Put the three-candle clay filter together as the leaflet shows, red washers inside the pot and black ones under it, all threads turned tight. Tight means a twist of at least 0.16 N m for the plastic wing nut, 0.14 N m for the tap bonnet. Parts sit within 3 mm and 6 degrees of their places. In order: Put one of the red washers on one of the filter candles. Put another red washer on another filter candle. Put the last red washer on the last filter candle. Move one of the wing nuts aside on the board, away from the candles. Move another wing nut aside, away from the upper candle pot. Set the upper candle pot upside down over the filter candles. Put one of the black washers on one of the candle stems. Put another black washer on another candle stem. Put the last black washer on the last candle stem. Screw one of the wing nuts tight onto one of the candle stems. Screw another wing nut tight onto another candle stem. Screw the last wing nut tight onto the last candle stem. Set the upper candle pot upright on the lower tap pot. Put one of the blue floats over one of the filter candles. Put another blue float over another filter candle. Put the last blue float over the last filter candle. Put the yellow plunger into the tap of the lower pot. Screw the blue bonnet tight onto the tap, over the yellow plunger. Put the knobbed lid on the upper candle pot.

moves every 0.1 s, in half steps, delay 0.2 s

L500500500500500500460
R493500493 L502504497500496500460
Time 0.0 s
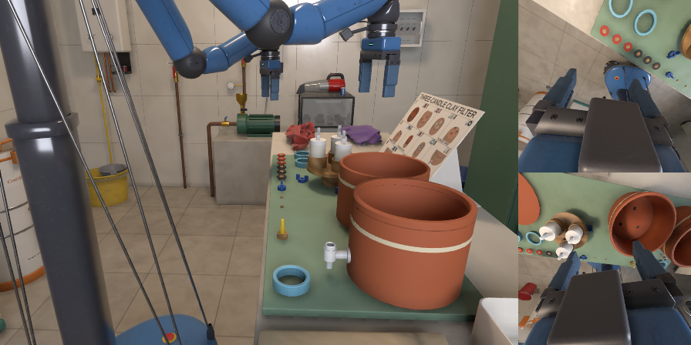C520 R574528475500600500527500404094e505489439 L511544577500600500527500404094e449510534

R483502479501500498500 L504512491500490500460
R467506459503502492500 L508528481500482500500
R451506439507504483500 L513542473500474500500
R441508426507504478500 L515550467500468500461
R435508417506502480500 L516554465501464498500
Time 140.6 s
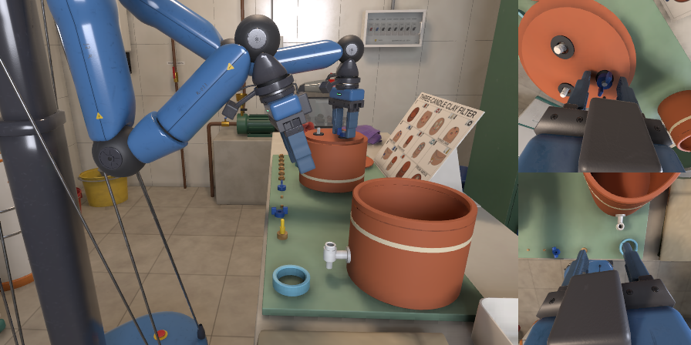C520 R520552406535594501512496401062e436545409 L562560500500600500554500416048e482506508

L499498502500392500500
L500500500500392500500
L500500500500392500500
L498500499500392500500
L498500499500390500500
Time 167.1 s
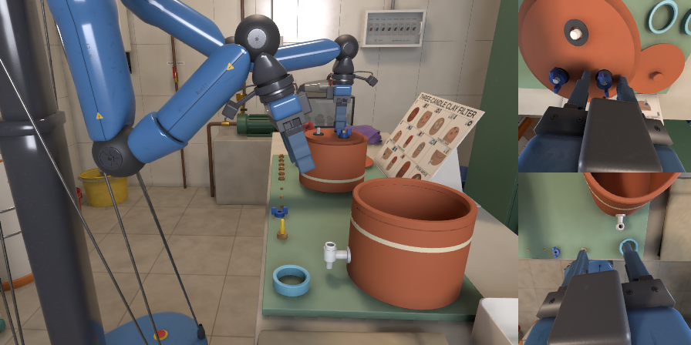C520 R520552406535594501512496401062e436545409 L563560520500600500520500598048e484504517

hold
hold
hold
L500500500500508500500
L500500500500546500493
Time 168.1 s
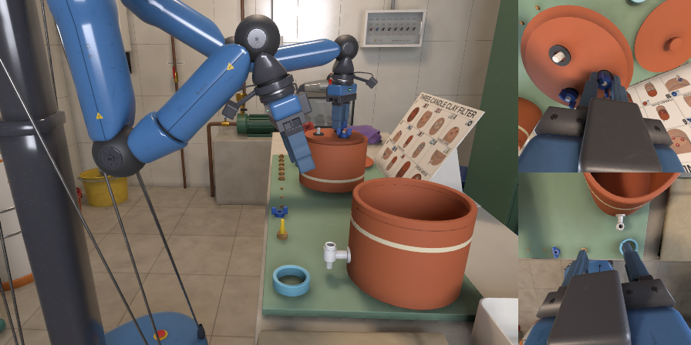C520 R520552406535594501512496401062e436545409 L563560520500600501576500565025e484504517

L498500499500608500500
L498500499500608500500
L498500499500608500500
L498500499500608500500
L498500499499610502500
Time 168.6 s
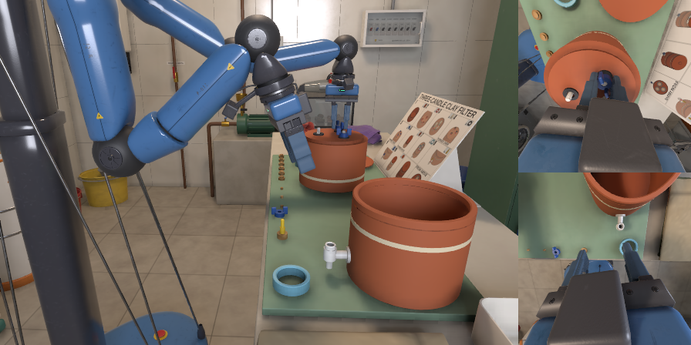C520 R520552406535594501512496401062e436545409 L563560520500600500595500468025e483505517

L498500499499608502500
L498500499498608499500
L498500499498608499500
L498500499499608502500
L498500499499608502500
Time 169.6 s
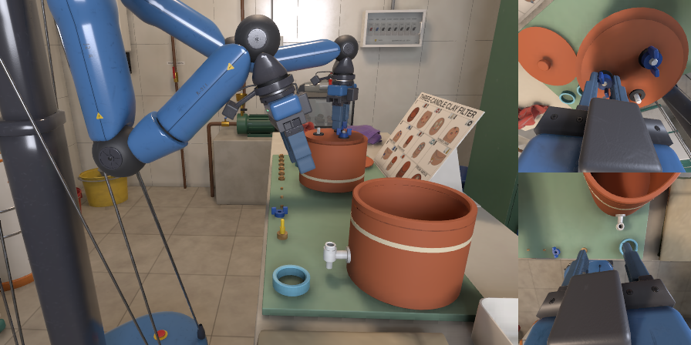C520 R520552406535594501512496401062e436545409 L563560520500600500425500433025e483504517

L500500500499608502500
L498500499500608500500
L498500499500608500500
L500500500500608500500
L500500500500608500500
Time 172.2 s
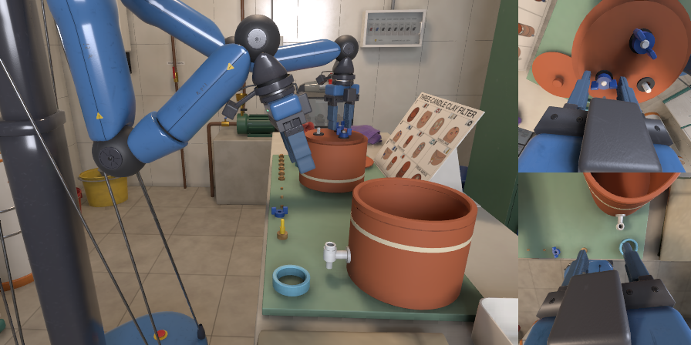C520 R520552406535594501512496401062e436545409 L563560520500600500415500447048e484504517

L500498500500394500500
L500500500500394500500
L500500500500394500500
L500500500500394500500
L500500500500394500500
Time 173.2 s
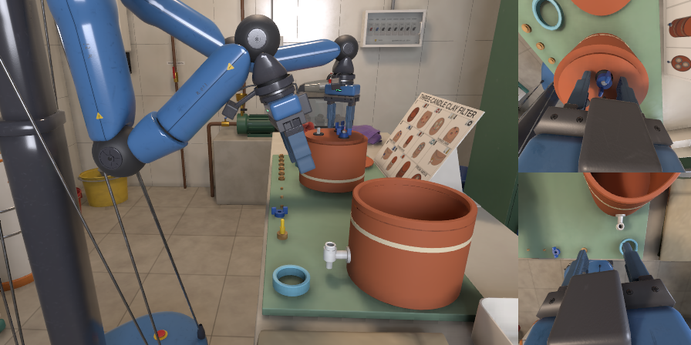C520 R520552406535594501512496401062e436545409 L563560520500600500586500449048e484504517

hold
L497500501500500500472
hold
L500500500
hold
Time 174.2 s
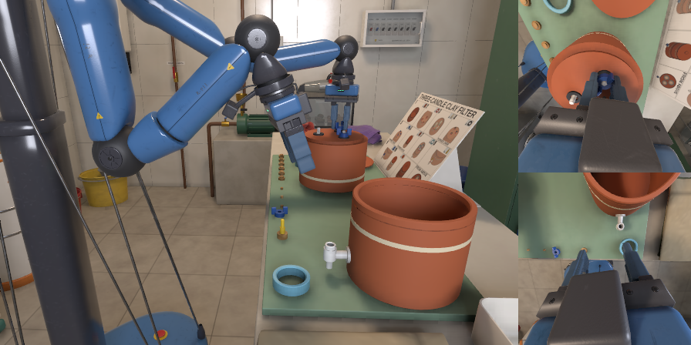C520 R520552406535594501512496401062e436545409 L563560520500600500593500464025e484504517

L500500500499602497500
L500500500500606500500
L500500500500608500500
L498500499500606500500
L498500499500606500500
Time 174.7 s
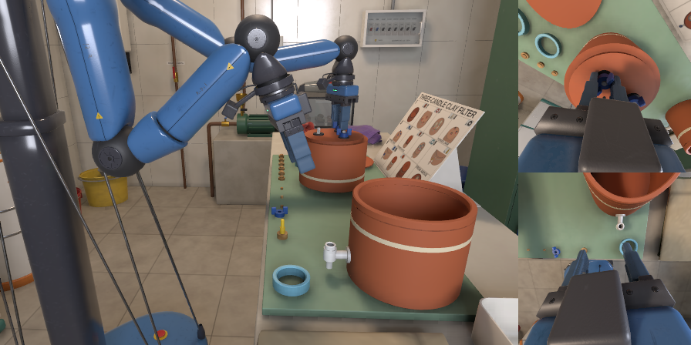C520 R520552406535594501512496401062e436545409 L563560520500600500535500406025e483504517

L498500499499606502500
L498500499499606502500
L498500499500608500500
L498500499500608500500
L498500499500606500500
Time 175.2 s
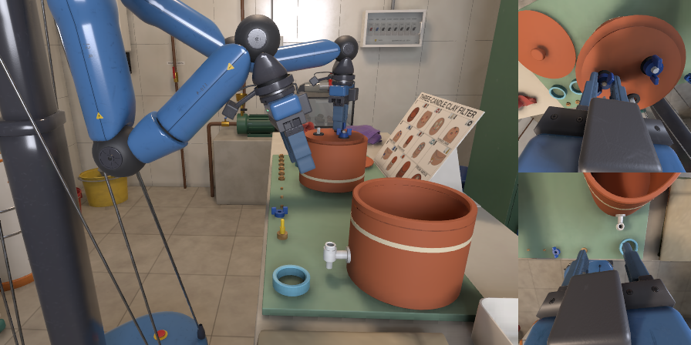C520 R520552406535594501512496401062e436545409 L563560520500600500438500421025e484504517

L498500499500606500500
L498500499499606502500
L498500499499606502500
L498500499500608500500
L498500499500608500500
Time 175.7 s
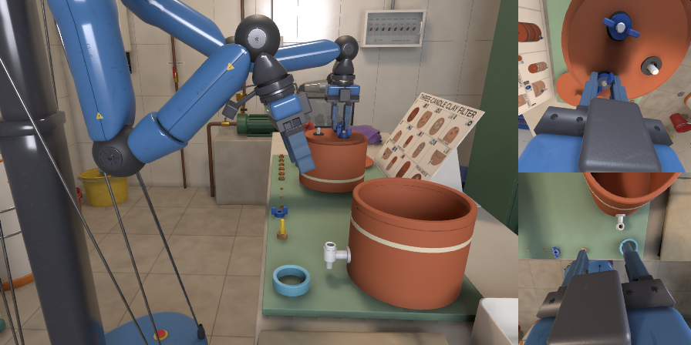C520 R520552406535594501512496401062e436545409 L563560520500600500401500512025e484504517

L498500499500606500500
L498500499500606500500
L498500499500600500523
L498498499500562500500
hold
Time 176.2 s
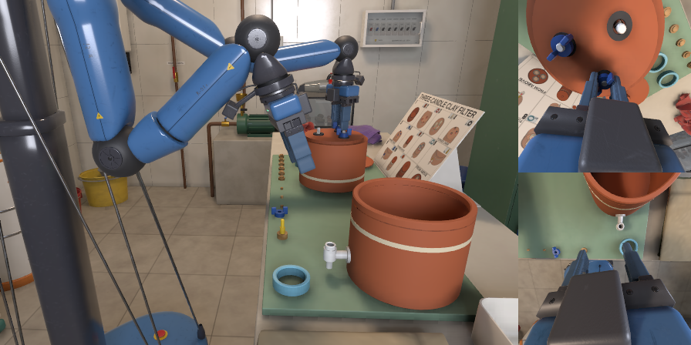C520 R520552406535594501512496401062e436545409 L563560520500600501458500591025e483504517

hold
hold
L500500500500500500500
hold
hold
L500498500
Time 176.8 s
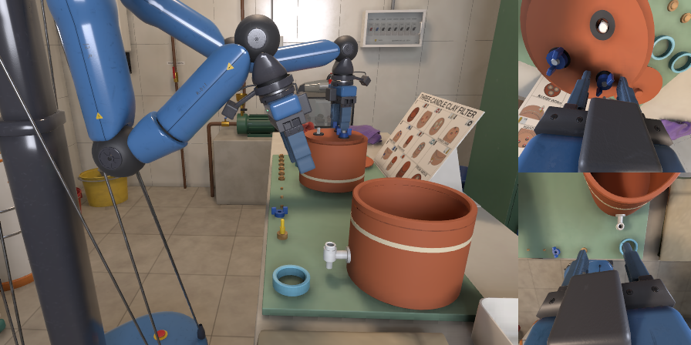C520 R520552406535594501512496401062e436545409 L563560520500600500475500597048e483505517

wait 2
L500500500500454500500
L500500500500408500500
L499500502500394500500
L499500502500392500500
L498498499500392500500
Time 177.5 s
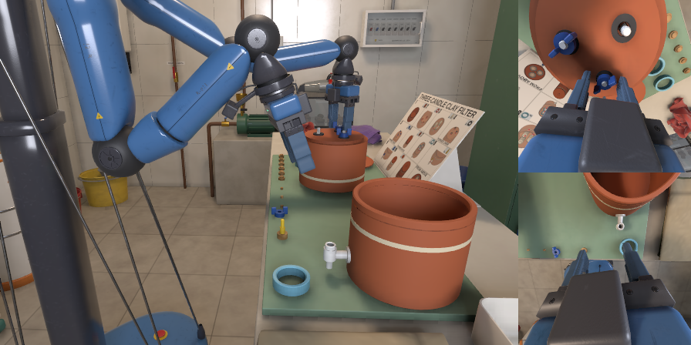C520 R520552406535594501512496401062e436545409 L563560520500600500436500577048e484504517

L498498499500394500500
L500500500500394500500
L500500500500392500500
L500500500500392500500
L500500500500392500500
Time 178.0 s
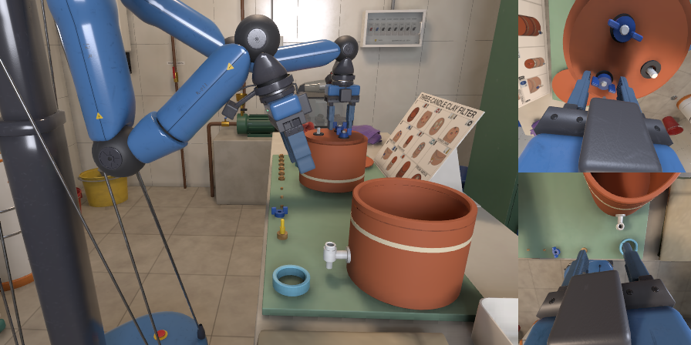C520 R520552406535594501512496401062e436545409 L563560520500600500401500484048e484504517

L500498500500392500500
L500498500500394500500
L498500499500394500500
L498500499500392500500
L500500500498392499500
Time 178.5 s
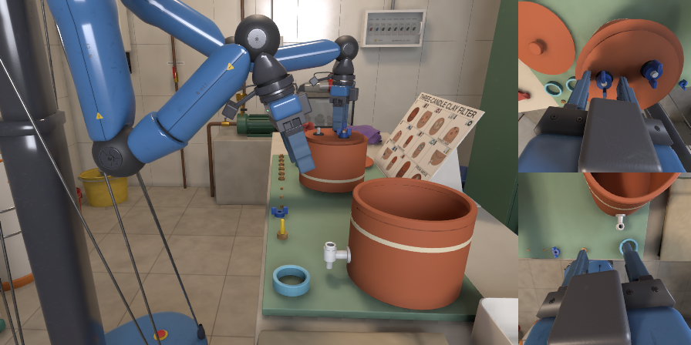C520 R520552406535594501512496401062e436545409 L563560520500600500463500407048e484504517

L500498500498392499500
L499500502500394500500
L500500500500394500500
L500498500500392500500
L500498500500392500500
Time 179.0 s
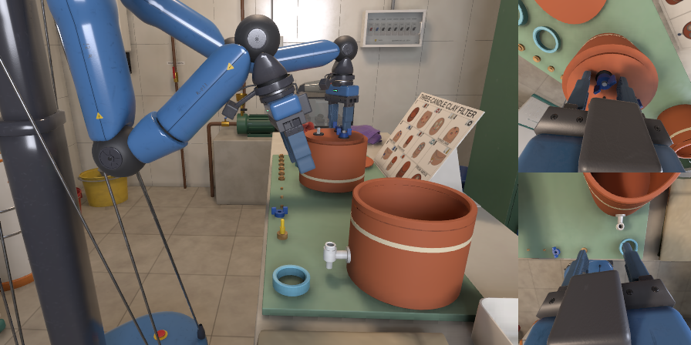C520 R520552406535594501512496401062e436545409 L563560520500600500561500421048e483505517

L500498500500392500500
L500500500500392500500
L500500500500394500500
L500500500500392500500
L498500499500392500500
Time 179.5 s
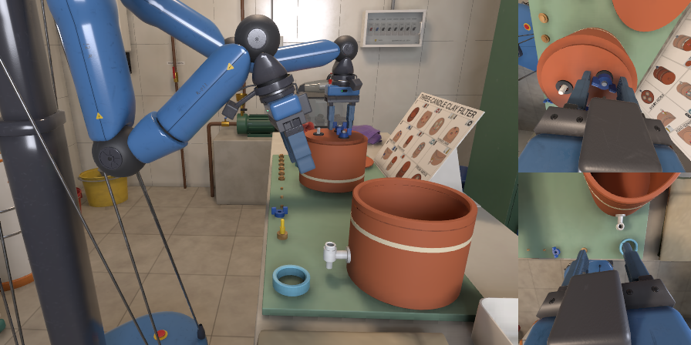C520 R520552406535594501512496401062e436545409 L563560520500600500599500513048e483504517

L498500499500392500500
L500500500500394500500
L500498500500402500500
L499498502500438500500
hold
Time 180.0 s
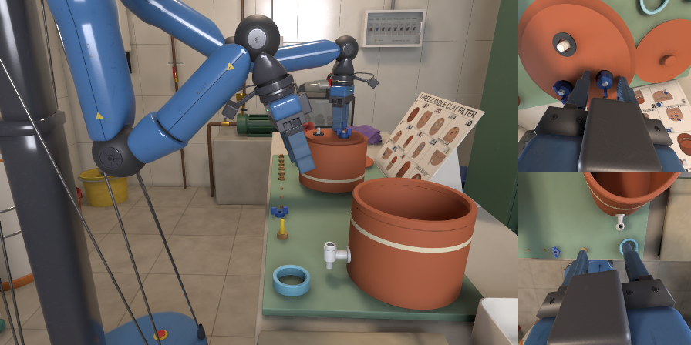C520 R520552406535594501512496401062e436545409 L563560520500600500541500591048e484504517

hold
L500500500500500500472
hold
hold
hold
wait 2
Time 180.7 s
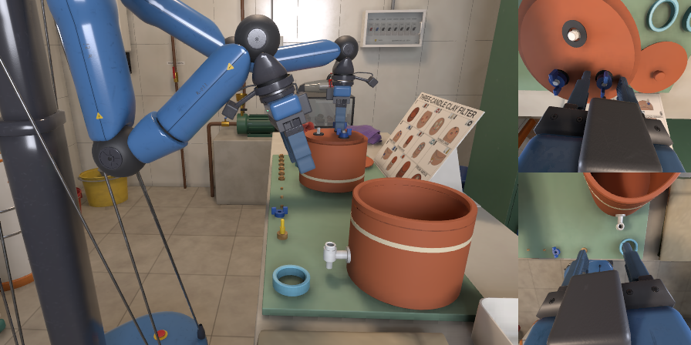C520 R520552406535594501512496401062e436545409 L563560520500600500523500597046e484504517

hold
hold
L498500499500508500493
L498500499500546500504
L498500499500586500500
L498500499500604500500
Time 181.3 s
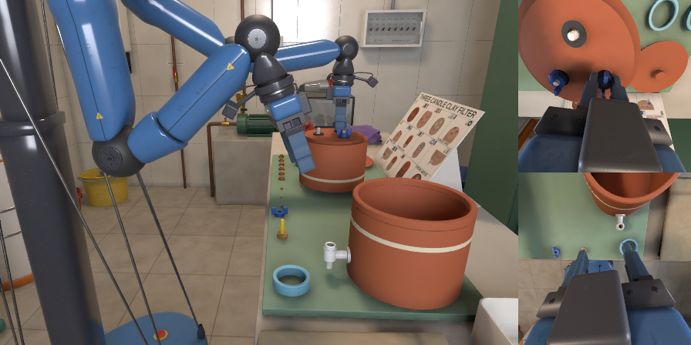C520 R520552406535594501512496401062e436545409 L563560520500600500526500597025e484504517

L498500499500608500500
L498500499500608500500
L500500500500608500500
L500500500500608500500
L498500499500608500500
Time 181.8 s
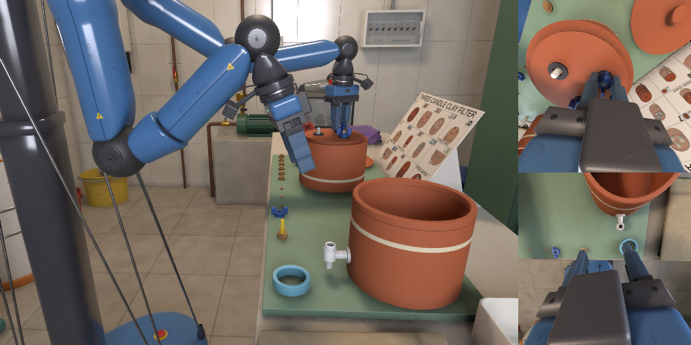C520 R520552406535594501512496401062e436545409 L563560520500600500593499536025e483505517

L498500499500606500500
L498500499499606502500
L498500499499608502500
L498500499500608500500
L498500499500608500500
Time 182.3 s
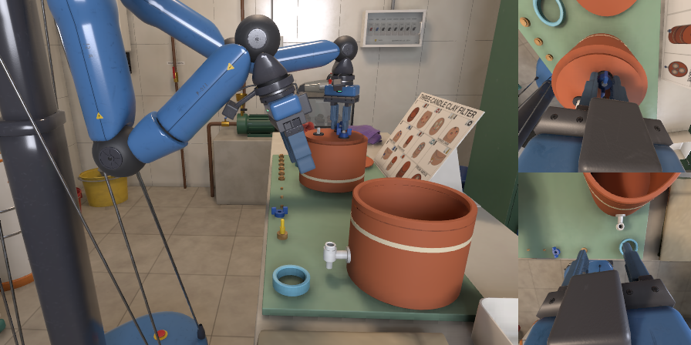C520 R520552406535594501512496401062e436545409 L563560520500600500579500438025e483505517

L498500499500608500500
L498500499499608502500
L498500499499608502500
L498500499500608500500
L498500499500608500500
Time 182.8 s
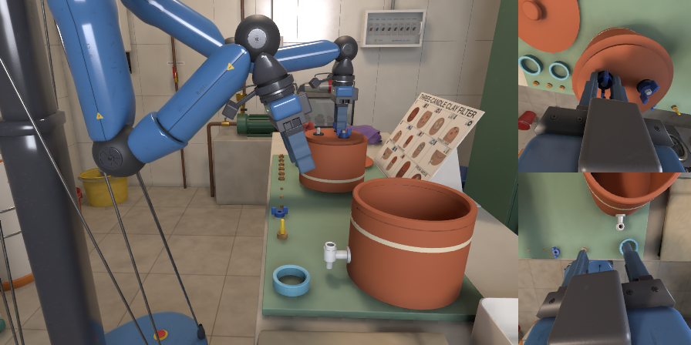C520 R520552406535594501512496401062e436545409 L563560520500600500487500401025e483504517

L498500499499608502500
L498500499499608502500
L498500499500606500500
L498500499500606500500
L498500499499608502500
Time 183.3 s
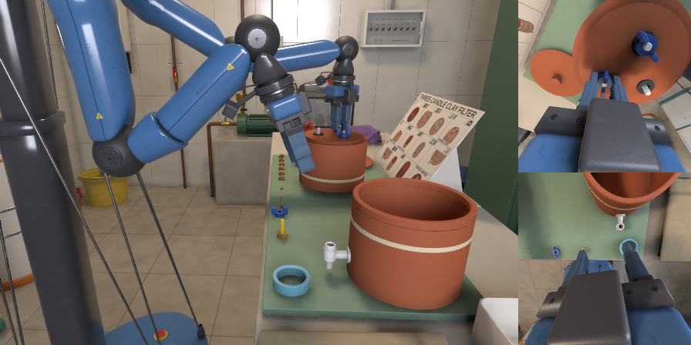C520 R520552406535594501512496401062e436545409 L563561520500600500408500461025e484504517

L498500499499608502500
L498500499500608500500
L498500499500608500500
L498500499499608502500
L498500499499600502523
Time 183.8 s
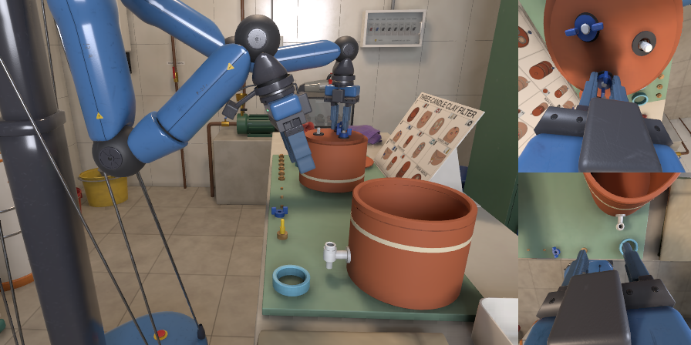C520 R520552406535594501512496401062e436545409 L563561520500600501419500559025e483504517

L498500499500560500500
L498498499500520500500
hold
hold
hold
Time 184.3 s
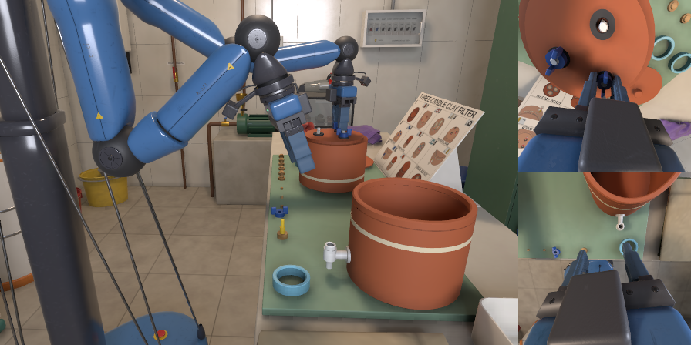C520 R520552406535594501512496401062e436545409 L563561520500600501475499597035e483504517

L502500501
hold
hold
hold
L500498500500454500500
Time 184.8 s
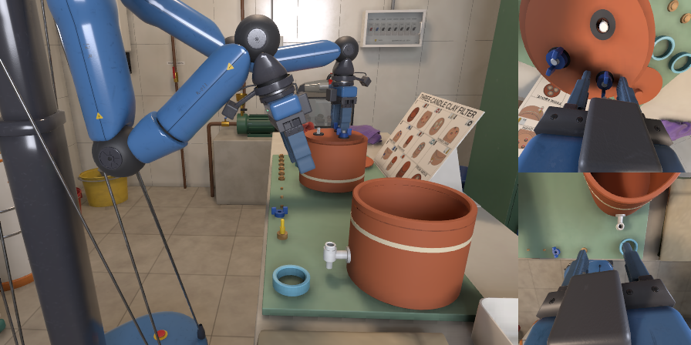C520 R520552406535594501512496401062e436545409 L563561520500600501475499597048e484504517

L500498500500408500500
L499500502500394500500
L497500501500392500500
L498500499500392500500
L500498500500392500500
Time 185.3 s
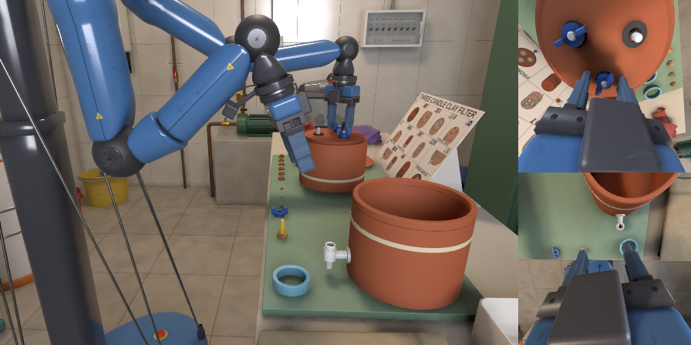C520 R520552406535594501512496401062e436545409 L563561520499600500421499561048e484504517

L500498500500392500500
L500500500500392500500
L498500499500392500500
L500500500500390500500
L500500500500392500500
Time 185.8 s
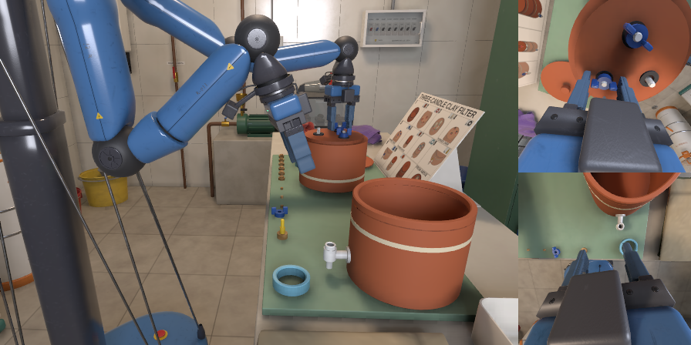C520 R520552406535594501512496401062e436545409 L563561520500600500407500462048e484504517

L500500500500392500500
L498500499500392500500
L498498499500392500500
L500498500500392500500
L500500500500392500500
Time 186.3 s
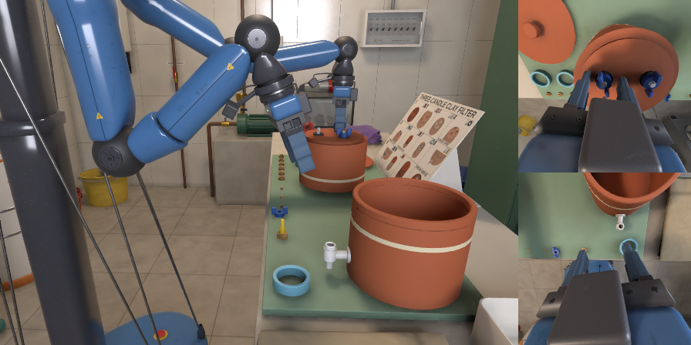C520 R520552406535594501512496401062e436545409 L563561520500600500486500401048e483505517

L500500500500392500500
L500500500500392500500
L500498500500392500500
L500498500498392499500
L500500500498390499500
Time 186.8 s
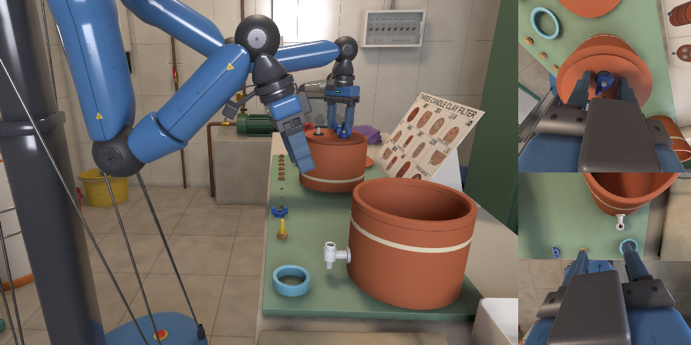C520 R520552406535594501512496401062e436545409 L563561520500600500578500438048e483505517

L499500502500392500500
L499498502500392500500
L500500500500392500500
L500500500500392500500
L500498500500392500500
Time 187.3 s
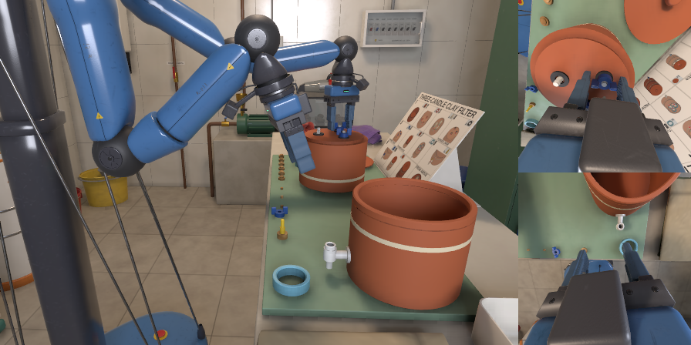C520 R520552406535594501512496401062e436545409 L563561520500600500593500537048e483505517

L498500499500392500500
L498500499500400500500
L498500499500438500500
L500498500500478500500
hold
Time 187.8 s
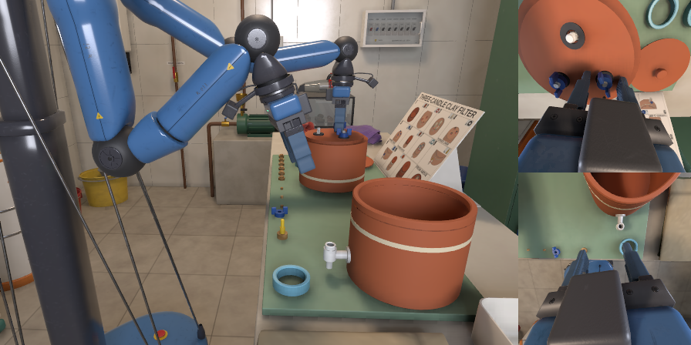C520 R520552406535594501512496401062e436545409 L563561520500600500522500597048e483504517

L500500500500500500472
hold
hold
hold
hold
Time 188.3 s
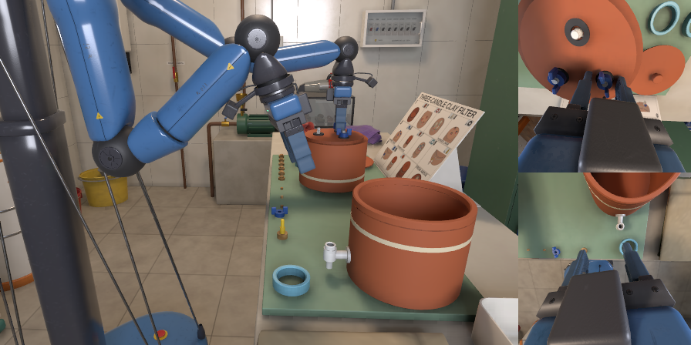C520 R520552406535594501512496401062e436545409 L563561520500600500518500598035e483504517

hold
L500498500500508500500
L500498500500546500493
L500498500500586500504
L498498499500602500500
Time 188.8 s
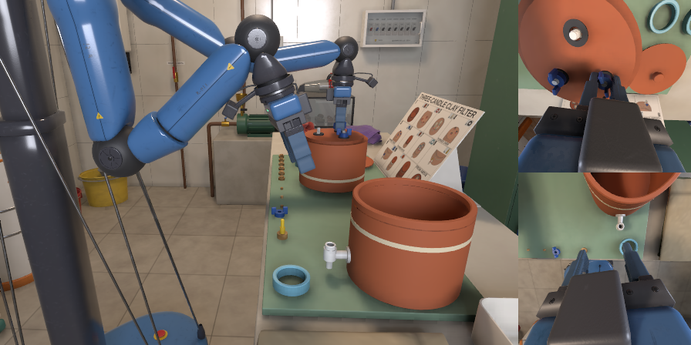C520 R520552406535594501512496401062e436545409 L563561520500600500525500597025e484504517

L498498499500606500500
L500498500500606500500
L500498500500606500500
L498498499500606500500
L498498499500606500500
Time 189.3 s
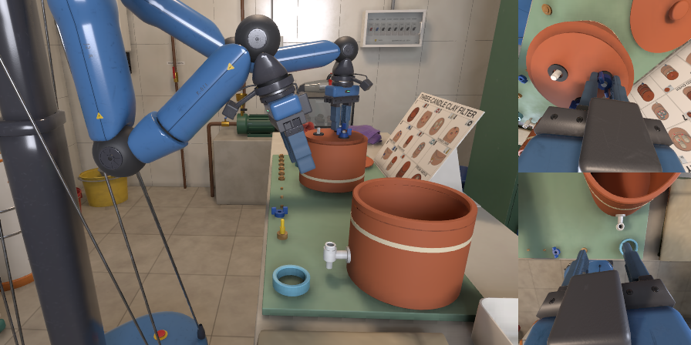C520 R520552406535594501512496401062e436545409 L563561520500600500595500533025e483504517

L498498499500606500500
L498498499500606500500
L498498499500606500500
L498498499500606500500
L498498499499604502500
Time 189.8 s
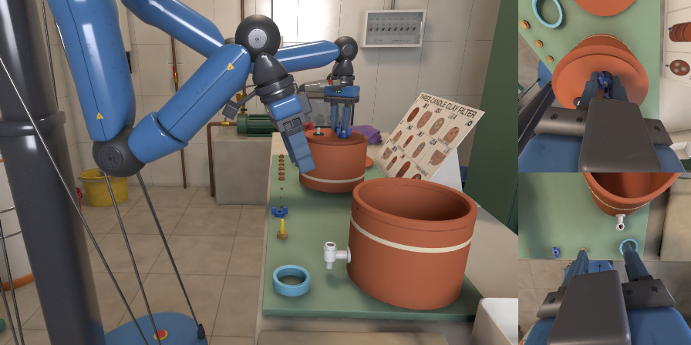C520 R520552406535594501512496401062e436545409 L563561520500600500577500436025e483505517

L498498499499604502500
L498498499500606500500
L498498499500606500500
L498498499500606500500
L498498499500606500500
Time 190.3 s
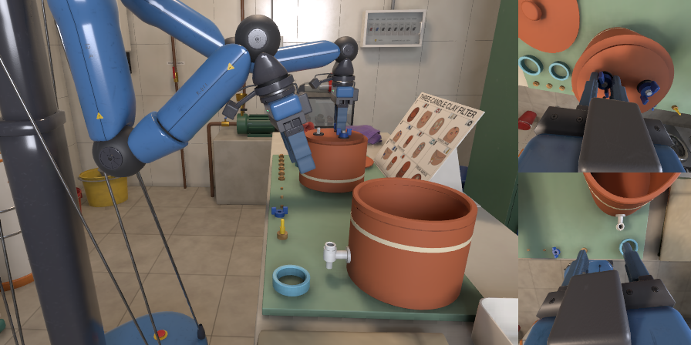C520 R520552406535594501512496401062e436545409 L563561520500600500487500401025e483505517

L498498499499606502500
L498498499499606502500
L498498499500606500500
L498498499500606500500
L498498499499606502500
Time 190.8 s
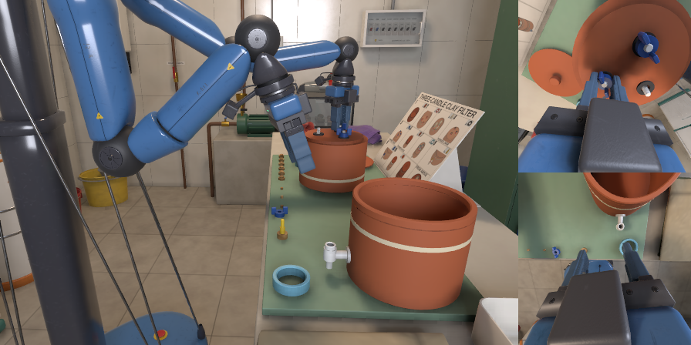C520 R520552406535594501512496401062e436545409 L563561520500600500409500459025e484504517

L498498499500606500500
L498498499500606500500
L498498499500606500500
L498498499500606500500
L500498500500600500523
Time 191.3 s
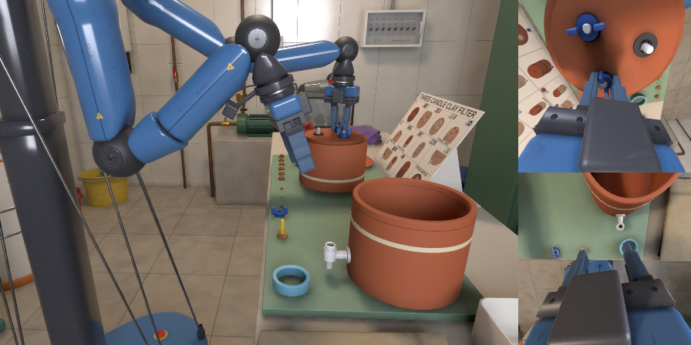C520 R520552406535594501512496401062e436545409 L563561520500600501417500556025e483504517

L500498500500562500500
hold
hold
hold
hold
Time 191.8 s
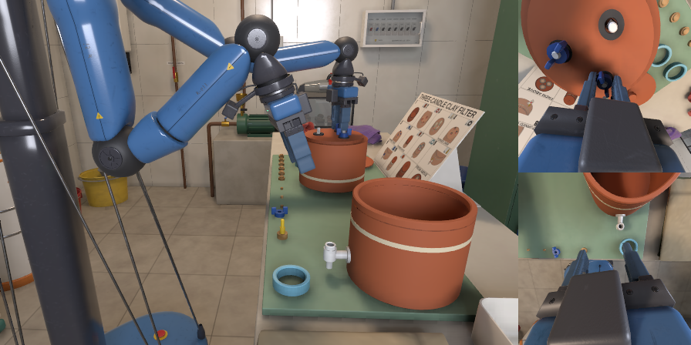C520 R520552406535594501512496401062e436545409 L563561520500600501462499592036e483504517

hold
hold
L498500499500456500500
L498500499500410500500
L500500500500394500500
L500500500500394500500
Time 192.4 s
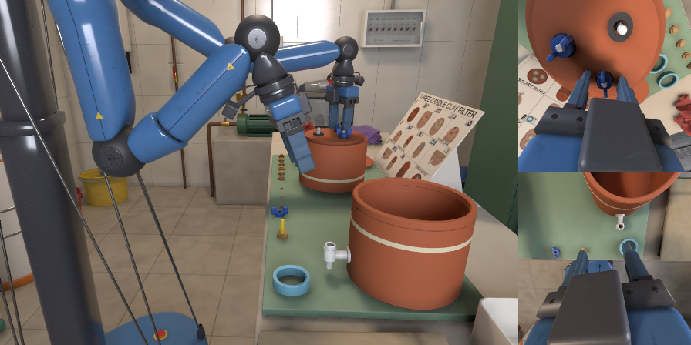C520 R520552406535594501512496401062e436545409 L563561520500600501441499581048e483504517

L500498500500394500500
L500498500500392500500
L499500502500394500500
L497500501500394500500
L498498499500394500500
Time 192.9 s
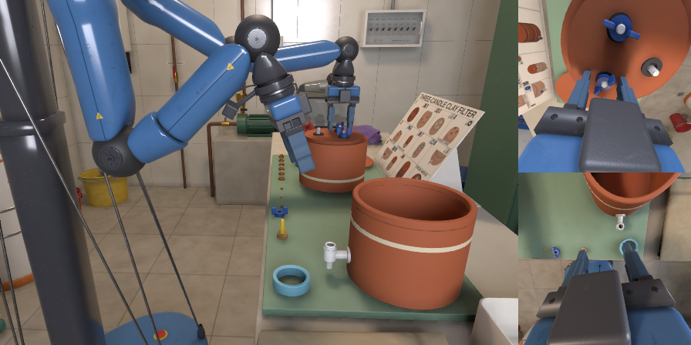C520 R520552406535594501512496401062e436545409 L563561520500600500400500491048e484504517

L500498500500394500500
L500500500500394500500
L500500500500392500500
L500500500500394500500
L500500500500394500500
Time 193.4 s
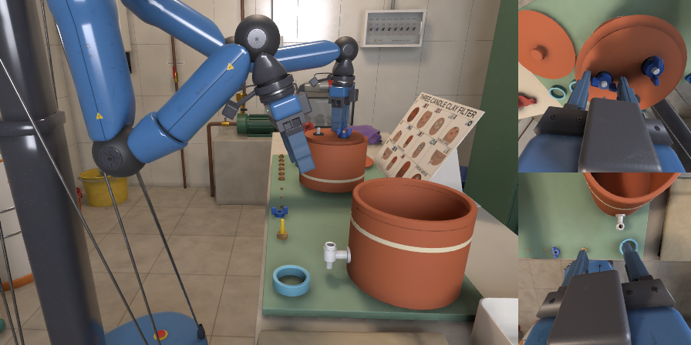C520 R520552406535594501512496401062e436545409 L563561520500600500456500410048e484504517

L500498500500394500500
L500498500500394500500
L500500500500394500500
L498500499500394500500
L500498500501394498500
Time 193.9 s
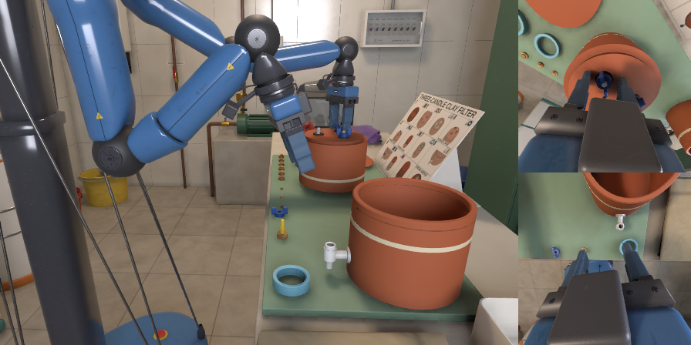C520 R520552406535594501512496401062e436545409 L563561520500600500553500415048e484504517

L500500500501400498500
L498500499500438500500
hold
hold
L500500500500500500473
